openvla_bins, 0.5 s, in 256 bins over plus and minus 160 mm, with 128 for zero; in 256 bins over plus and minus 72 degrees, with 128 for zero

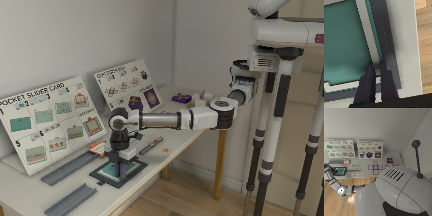R -151 246 1063, -2 93 38, 84 22 -49, 9. Base. Camera 1451, 1 -93 -38

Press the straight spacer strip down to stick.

129 122 126 128 128 128 56 128 128 128
